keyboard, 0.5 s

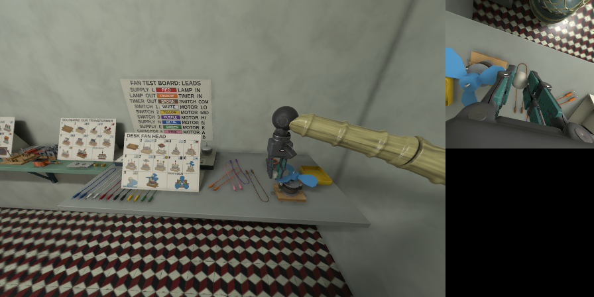R 221 376 518, 0 100 1, -100 0 5, 27. Base. Camera 557, 0 46 89, 100 0 0

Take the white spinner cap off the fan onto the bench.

> a48 f89 s23 x26
